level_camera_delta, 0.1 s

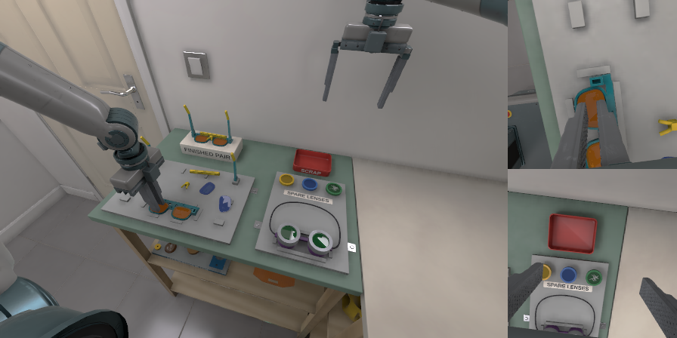R 262 253 535, 0 100 0, 96 0 -30, 128. L -283 503 379, 0 100 0, 27 0 96, 13. Base. Camera 521, 0 69 72, 100 0 0

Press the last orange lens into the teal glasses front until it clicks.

R500501501500500500500 L500516500499500500500 B500500500
